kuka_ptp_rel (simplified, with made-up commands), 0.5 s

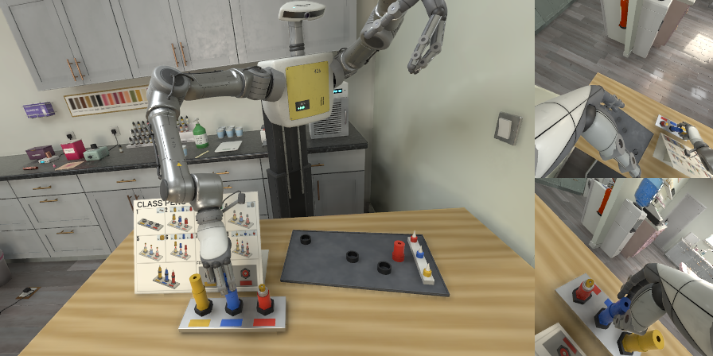R joints 70 86 -112 75 -91 13 -146, 596 -614 115, 0 0 -100, 95 -31 0, 29, tips 15 28 134, 26 73 135, 7 74 136, -11 43 71. L joints 111 2 -31 32 71 -101 80, 694 -204 586, -43 -54 -73, -79 -17 59, 104, tips 9 10 133, 25 -112 135, 6 -113 135, -11 -113 131. Torso joints 893. Base. Camera 1109 -708 593, -83 38 -40, 46 88 -12

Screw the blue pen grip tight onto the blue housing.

R: PTP_REL {A1 -3.84, A2 0.60, A3 3.48, A4 -0.67, A5 10.11, A6 -1.11, A7 -13.86}
R: GRIP(21.1)
R: SET_thumb({thumb_x 0.0, thumb_y 0.9, thumb_z -0.1})
R: SET_index({index_x 0.7, index_y -9.8, index_z 0.8})
R: SET_middle({middle_x 0.0, middle_y -5.1, middle_z -0.7})
L: PTP_REL {A1 0.04, A2 -0.01, A3 -0.02, A4 -0.14, A5 0.02, A6 0.04, A7 -0.09}
